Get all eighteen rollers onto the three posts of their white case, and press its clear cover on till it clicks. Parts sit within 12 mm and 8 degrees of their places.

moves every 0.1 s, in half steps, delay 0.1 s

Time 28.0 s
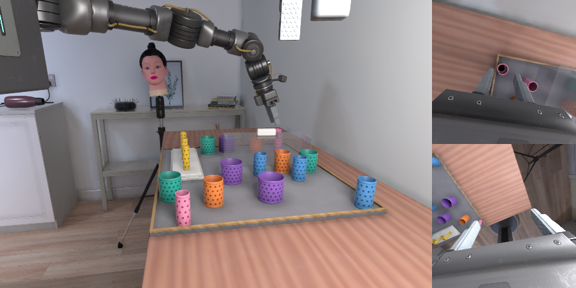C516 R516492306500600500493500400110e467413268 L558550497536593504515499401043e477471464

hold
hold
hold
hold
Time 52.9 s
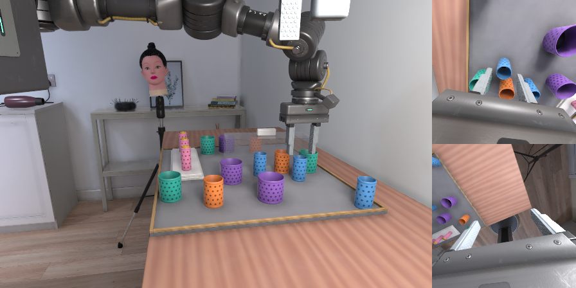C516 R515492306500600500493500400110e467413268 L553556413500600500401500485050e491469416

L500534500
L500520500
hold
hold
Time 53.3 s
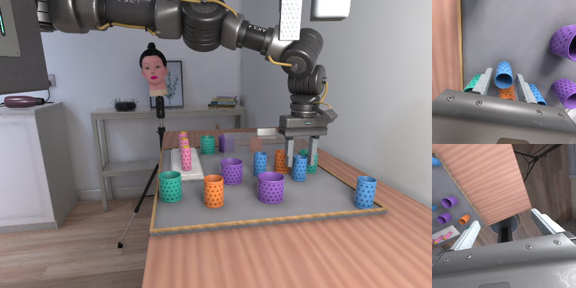C516 R516492306500600500493500400110e467413268 L553561414500600500401500485050e491473414

hold
L499500502500500500481
hold
hold
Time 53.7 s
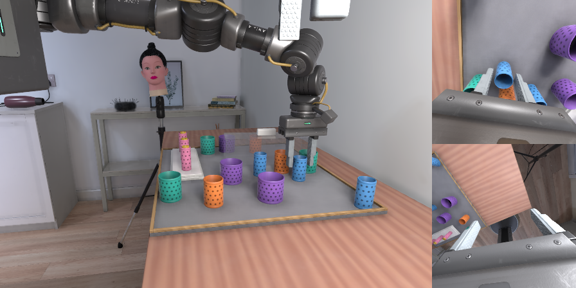C516 R515492306500600500493500400110e467413268 L553561414500600500401500485035e491473414

hold
L498490499
L497472501
L481452505
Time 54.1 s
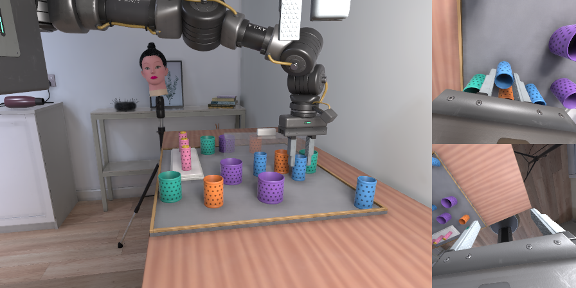C516 R516492306500600500493500400110e467413268 L553559414500600500401500485034e491471416

L457436509
L437424511e481412622
L421422510e471418620
L408436512e464434609
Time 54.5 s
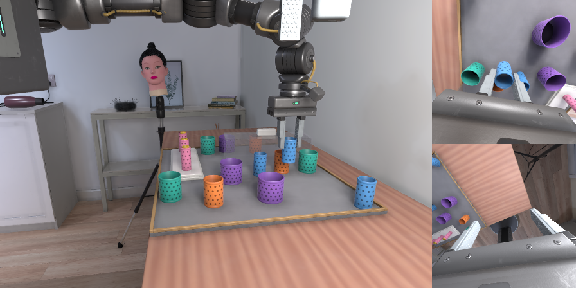C516 R515492307500600500493500400110e467413268 L539543416501600500401501485034e488454439

L398460513
L390480515
L389488516e456480583
L388490518e455474573
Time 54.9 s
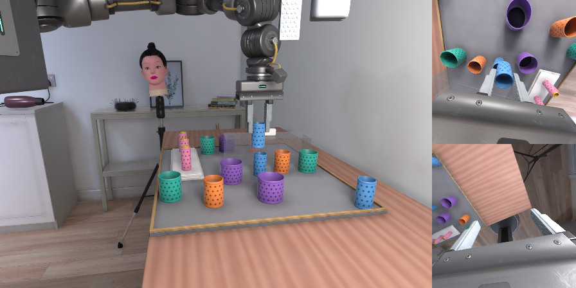C516 R516492306500600500493500400110e467413268 L520538418501600500401501485034e479448458

L385490516e456476564
L386490514e458482557
L387492515
L389492516
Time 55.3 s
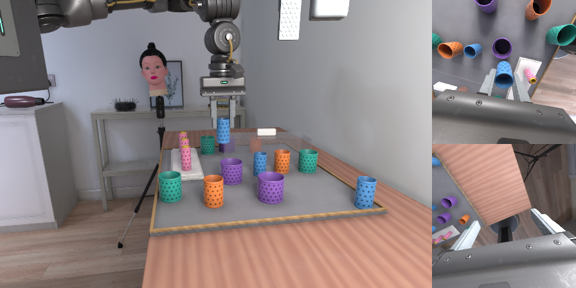C516 R515492306500600500493500400110e467413268 L494536422501600500401501485034e470444471

L389494516
L405500514
L435514510
L466522505
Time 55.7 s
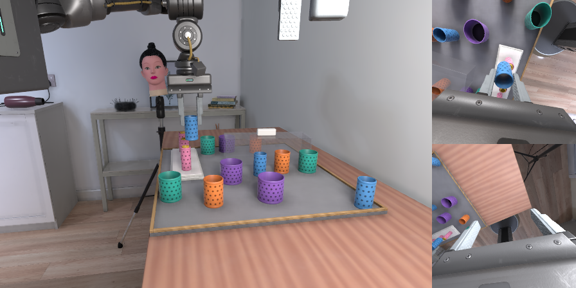C516 R515492306500600500493500400110e467413268 L479536425501600500401501485034e464445479

L488514500
L496506500
hold
hold
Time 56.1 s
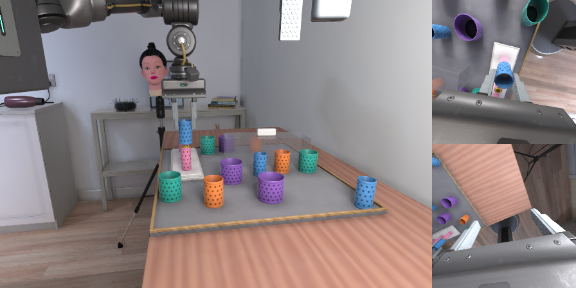C516 R516492306500600500493500400110e467413268 L477538425500600500401500485034e464446479

hold
hold
L503512499
L502526501
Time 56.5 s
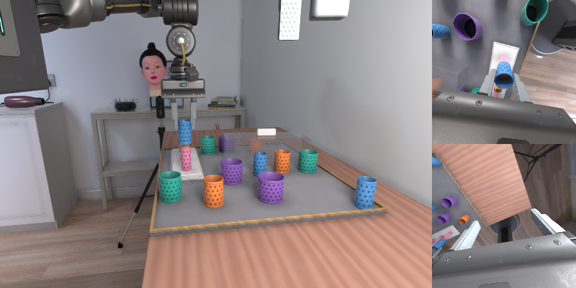C516 R515492306500600500493500400110e467413268 L477539425500600500401500485034e464447479

L500544500e510524495
L498558499e513532494
L500564500
L500562500
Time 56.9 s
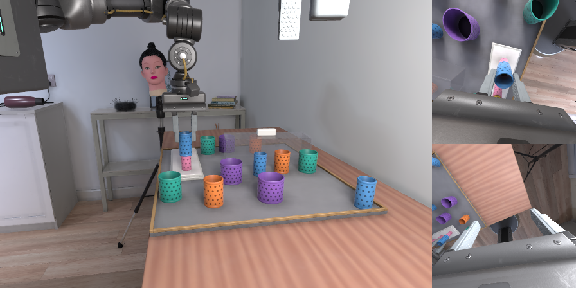C516 R515492306500600500493500400110e467413268 L477552425500600500401500485034e467454477

L500548500
L500530500
L498514499
L498504499
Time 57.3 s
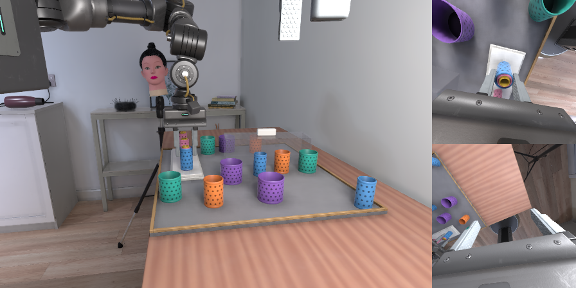C516 R515492306500600500493500400110e467413268 L477557425500600500401500485034e468459477

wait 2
L500500500500500500516
hold
L500498500
hold
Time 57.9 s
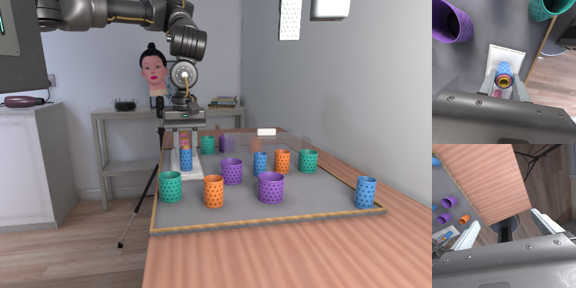C516 R515492306500600500493500400110e467413268 L477557425500600500401500485041e468459477

hold
hold
L500498500
L500484500
L500466500
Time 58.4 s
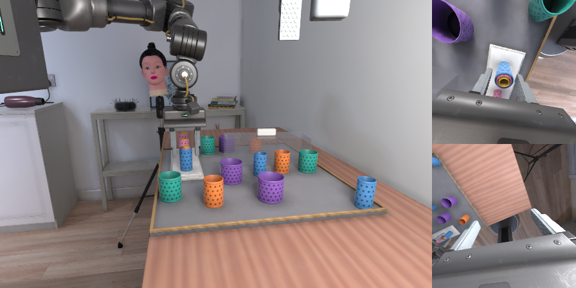C516 R515492306500600500493500400110e467413268 L477557425500600500401500485050e468458477

L503442499
L510426499
L534438498e497454493
L563464496e508468486
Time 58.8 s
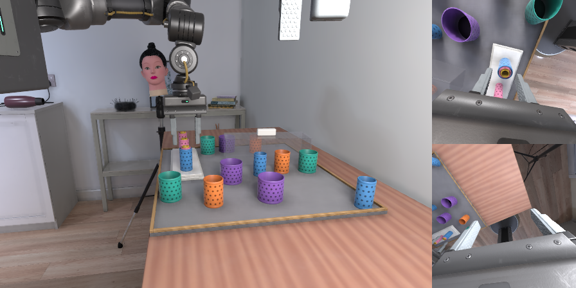C516 R515492306500600500493500400110e467413268 L479545425500600500401500485050e466450478

L589488496500500500500e521486473
L602500494e529496464
L605508494
L605510494
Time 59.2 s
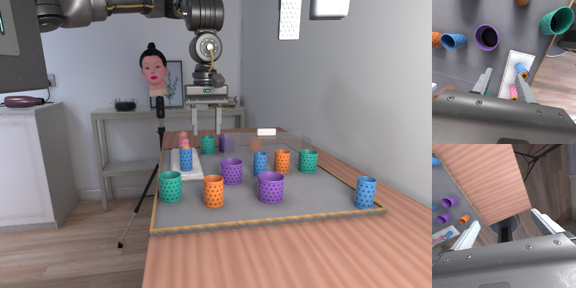C516 R516492306500600500493500400110e467413268 L497542424500600500401500485050e471448471

L604514495
L602518494
L597524494e540514435
L585530496
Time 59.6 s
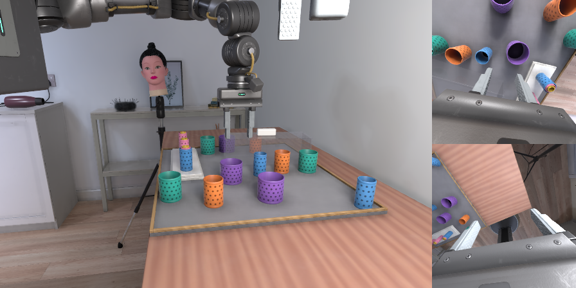C516 R515492306500600500493500400110e467413268 L519545423499600500401499485050e480451459

L555534498
L524536499
L504524500
hold
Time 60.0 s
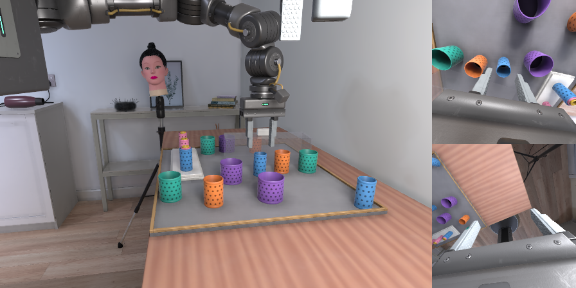C516 R516492306500600500493500400110e466413268 L529552422499600500401499485050e483456453

hold
hold
hold
L500520500
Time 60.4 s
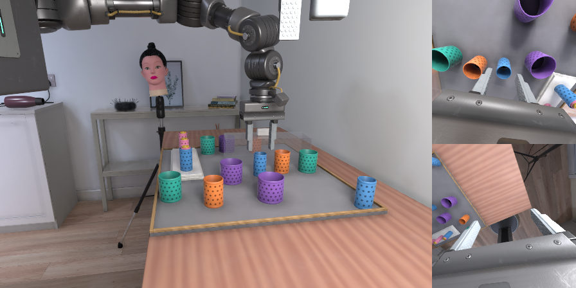C516 R515492306500600500493500400110e466413268 L528552422500600500401500485050e483456453

L500538500
L500544500
L500534500
L498520499
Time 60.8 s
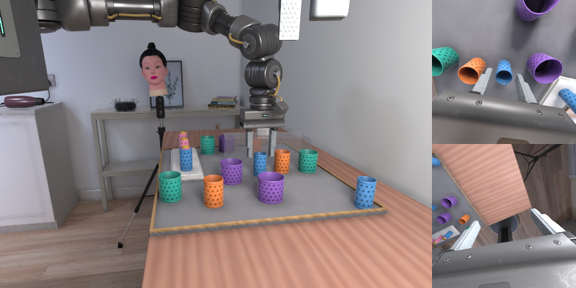C516 R516492306500600500493500400110e466413268 L529560422500600500401500485050e484461452

hold
hold
hold
hold
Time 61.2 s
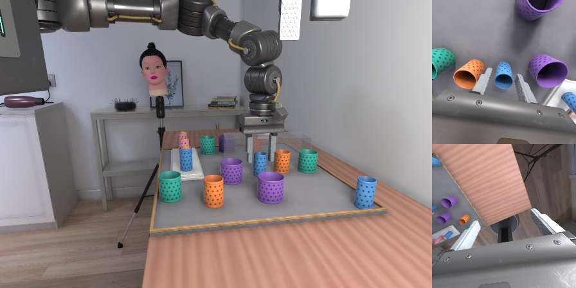C516 R515492306500600500493500400110e466413268 L528561422500600500401500485050e484461452

L500500500500500500481
L500500500
hold
hold
hold
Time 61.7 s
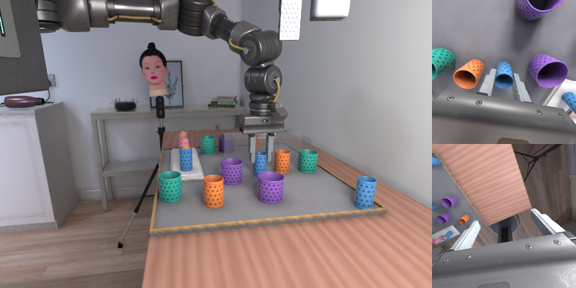C516 R515492306500600500493500400110e466413268 L529561422500600500401500485034e484461452

hold
L497490501
L493472503
L474456512
L440450524
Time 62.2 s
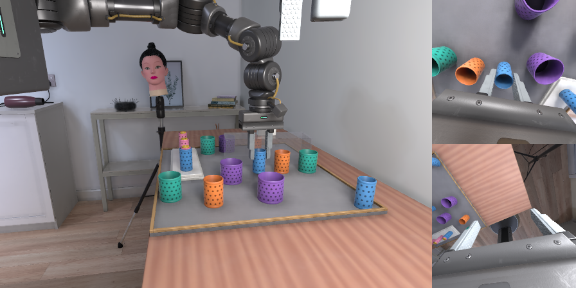C516 R516492306500600500493500400110e466413268 L527556423500600500401500485034e482458455

L413450538e452456578
L404454542
L400456544
L398458543
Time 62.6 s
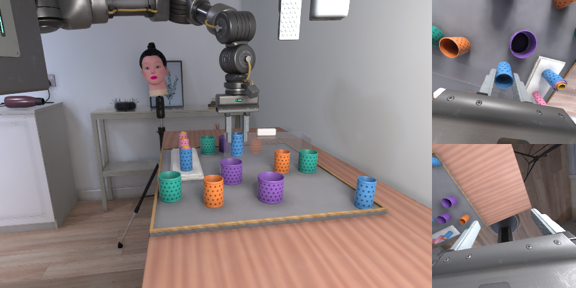C516 R515492306500600500493500400110e467413268 L505545432501600500401501485034e471450472

L399458542
L399456542
L400460544e424484563
L398468543
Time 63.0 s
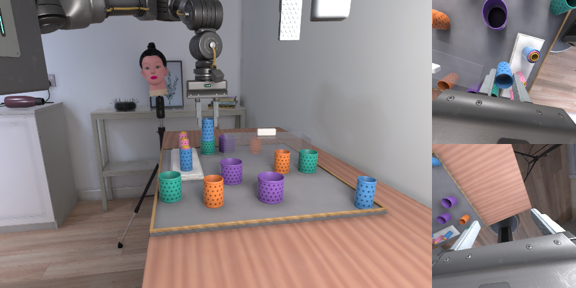C516 R515492306500600500493500400110e467413268 L487537440501600500401501485034e455447487

L414486537
L443510524
L471520513
hold
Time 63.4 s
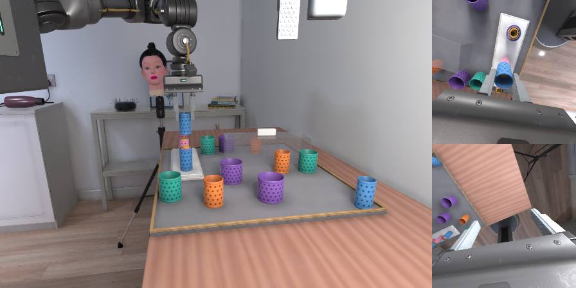C516 R515492306500600500493500400110e467413268 L474538446501600500401501485034e445449495

hold
L498498499
hold
L498502499
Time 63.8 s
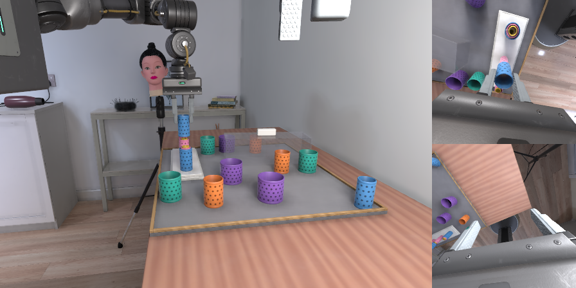C516 R515492306500600500493500400110e467413268 L474538446500600500401500485034e445450495

L500512500
L500526500
L500544500
L500558500
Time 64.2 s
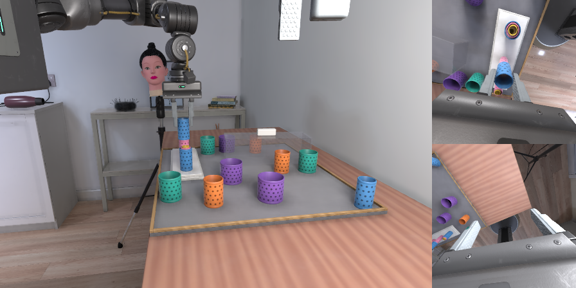C516 R515492306500600500493500400110e467413268 L474545446500600500401500485034e446452494

L499566502
L499564502e513526494
L500548500
L501528498
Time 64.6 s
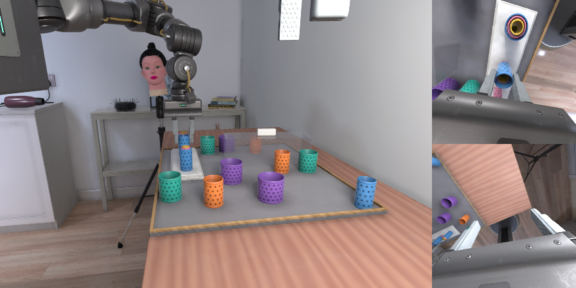C516 R516492306500600500493500400110e466414268 L474556446500600500401500485034e449458493

L498512499
hold
hold
hold
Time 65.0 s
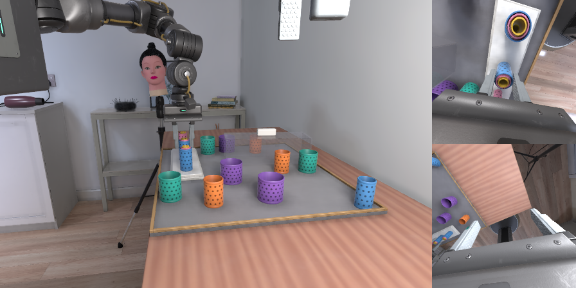C516 R515492306500600500493500400110e466413268 L474557446500600500401500485034e449459493

L500500500500500500516
hold
hold
hold
L500496500
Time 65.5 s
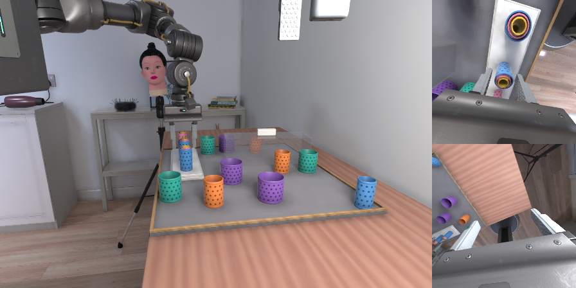C516 R515492306500600500493500400110e466413268 L474557446500600500401500485050e449459493

L500482500
L501464498
L510446492498498499500
L525440482497496498500
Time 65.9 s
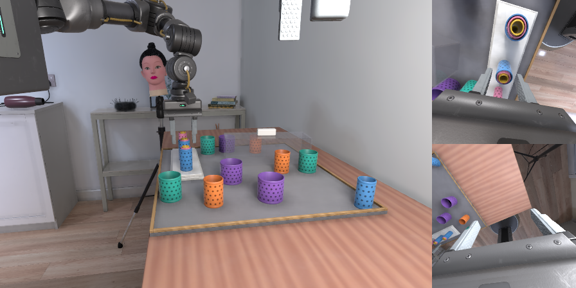C516 R515492306500600500493500400110e466413268 L474551445501600499401500485050e448456494

L552458464495490497500
L577482447491486495500e551484463
L591498439489484495500e559490454
L595504436487482494500e557496453
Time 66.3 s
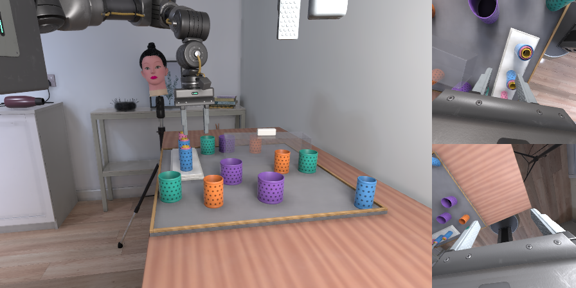C516 R515492306500600500493500400110e467413268 L488545436504600494403502476050e456452487

L596504435488482493500
L594502435488482493500
L594502435488482493500
L594504435488482493500
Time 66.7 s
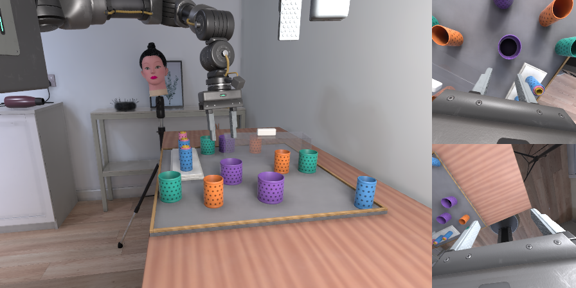C516 R515492306500600500493500400110e467413268 L511546421510598485408504462050e468453476

L594504435488482493500
L596502435486482492500e544510440
L595502436486482492500
L595502436489482491500
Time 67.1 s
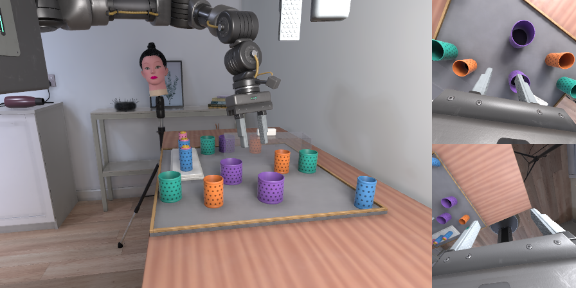C516 R515492306500600500493500400110e467413268 L528547409516596479413504451050e477456464

L595502436489482491500
L595504436488482493500
L595504436488480493500
L595504436488480493500
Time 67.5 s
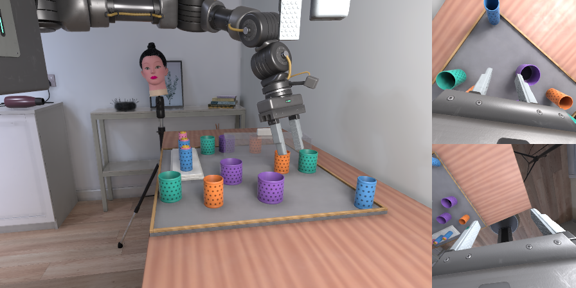C516 R515492306500600500493500400110e467413268 L548547396523594474420503440050e485461449

L595502436489482491500e532524409
L594504438489482491500e526524401
L593504440489482491500
L589506442488482493500
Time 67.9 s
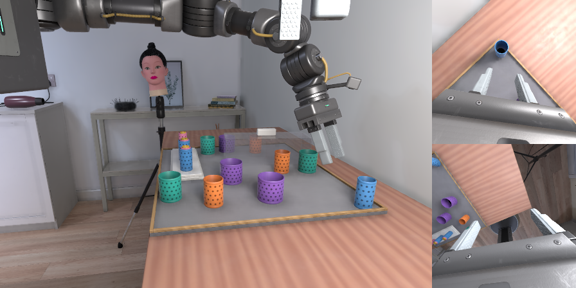C516 R515492306500600500493500400110e467413268 L567548382531590470429501430050e491467427

L568512457491488495500
L543518472496492495500
L522514488
L508504498499498497500
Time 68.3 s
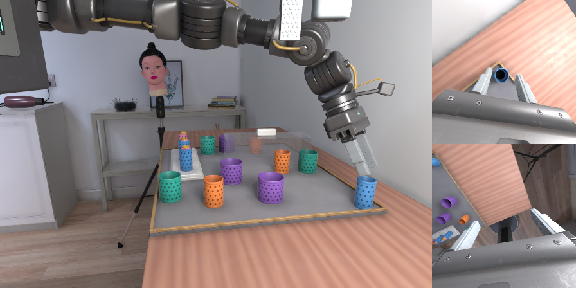C516 R516492306500600500493500400110e467413268 L577551375536588468433500425050e491475407

hold
hold
hold
L500524500
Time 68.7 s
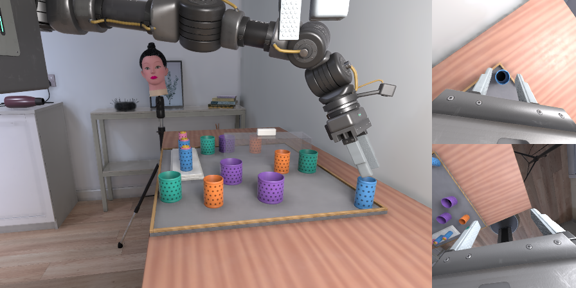C516 R515492306500600500493500400110e467413268 L578551376536587468434500425050e491475407

L502544501
L502550501
L502538501
L500522500
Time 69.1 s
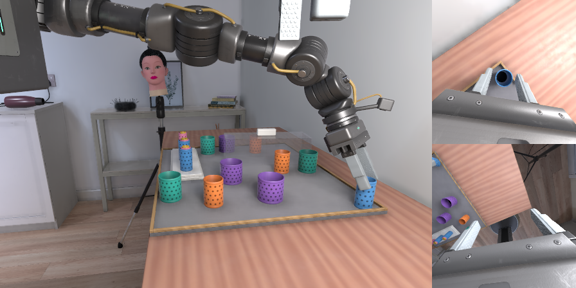C516 R516492306500600500493500400110e467413268 L578560376536588468433500425050e488484401

hold
hold
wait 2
L500500500500500500481
hold
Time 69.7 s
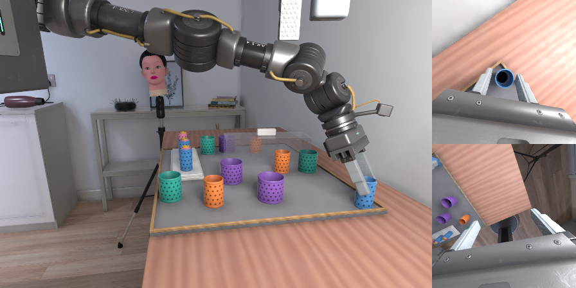C516 R515492306500600500493500400110e467413268 L578561376536587468434500425050e488485400

hold
hold
hold
hold
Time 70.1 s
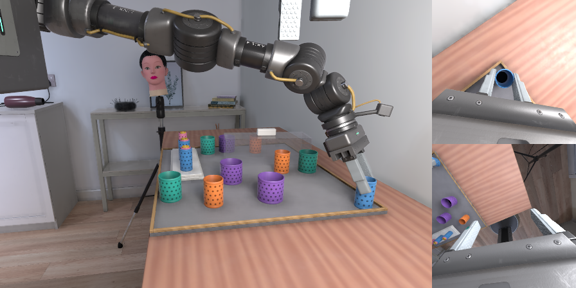C516 R515492306500600500493500400110e467413268 L578560376536587468434500425034e488485400

L499490502
L497474505e506478506
L488472512e511468532
L475478518499504502500e512472576
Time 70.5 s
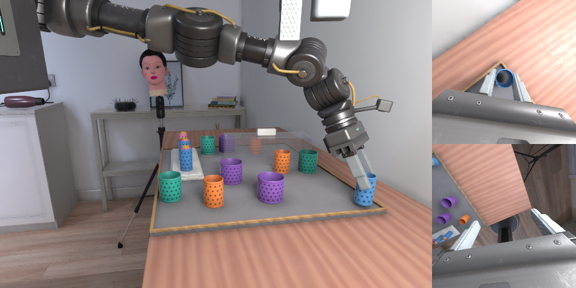C516 R515492306500600500493500400110e467413268 L577557377537587468434500425034e489481403

L470480522499506502500e510482607
L472480523500506500500
L472482523500506500500
L463482529500508500500
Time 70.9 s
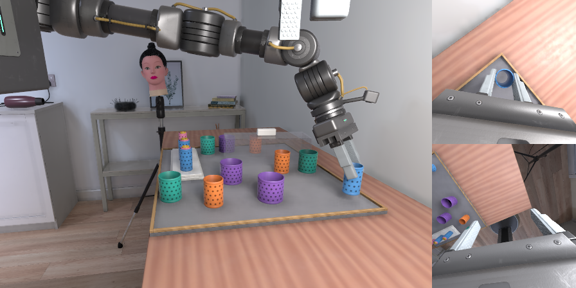C516 R516492307500600500493500400110e467413268 L571553382535587467430501428034e490478424

L441480546499512502500
L424478563499514502500
L415476574497516501500
L413476573497516501500
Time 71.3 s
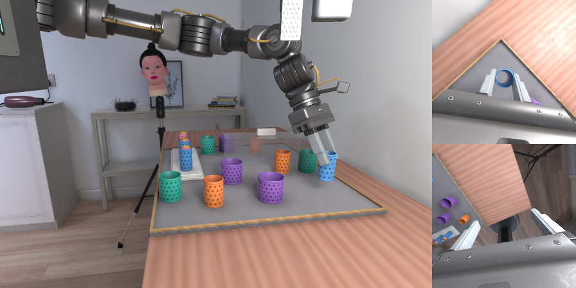C516 R516492306500600500493500400110e467413268 L558549393532587464425501434034e483478450

L412478571499516502500
L414478567501516503500
L413476569501518503500
L414476572499518502500
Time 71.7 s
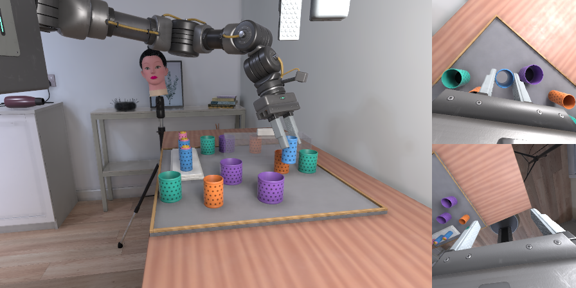C516 R516492306500600500493500400110e467413268 L540544408528588461418501443034e472476471

L414478572499516502500
L414478572499516502500
L415478570499516502500
L412478571499516502500
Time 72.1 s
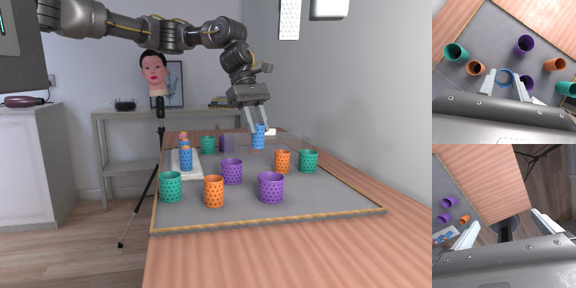C516 R515492306500600500493500400110e467413268 L520538425523587457411501454034e456473487

L413478569499516502500e418474560
L414482572499518502500
L414488572499518502500
L413494573501516503500
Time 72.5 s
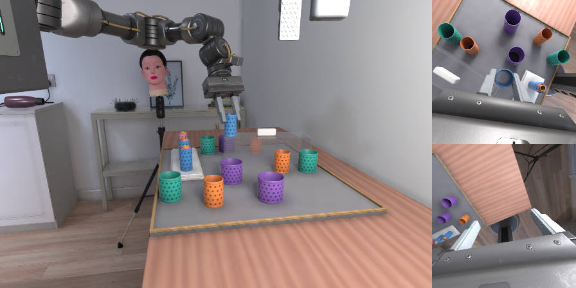C516 R515492306500600500493500400110e467413268 L504535438518587455407501464034e439468499

L414498572501516503500
L414498572499516502500
L413498573499516502500
L414498572500516500500
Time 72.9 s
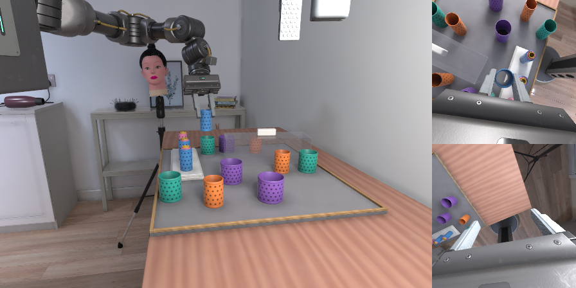C516 R515492306500600500493500400110e467413268 L484534455512587453403500476034e420465506

L415500570500516500500
L427504561500514500500
L452516541500510500500
L476522520
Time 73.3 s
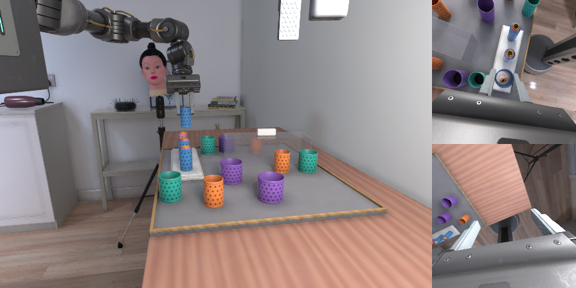C516 R515492306500600500493500400110e467413268 L472535465508587452401501484034e406462509

L491516506501502503500
hold
L501500498
hold
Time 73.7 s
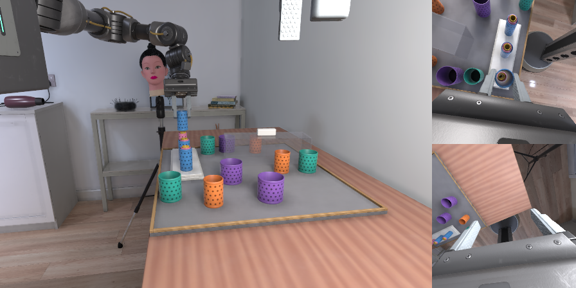C516 R516492306500600500493500400110e467413268 L471538466507587452401500485034e406463509

hold
L500510500
L500522500
L498540499
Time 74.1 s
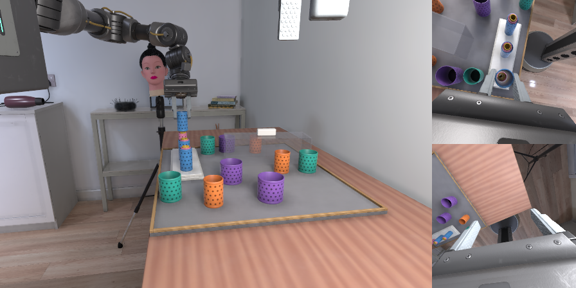C516 R515492306500600500493500400110e467413268 L471540466507587452401500485034e407463509

L500556500
L500564500
L500566500
L500552500
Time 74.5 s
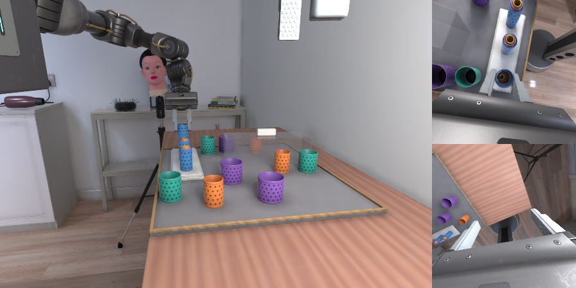C516 R515492306500600500493500400110e467413268 L471554466507587452401500485034e410465508

L500534500
L499514497
hold
L500500500
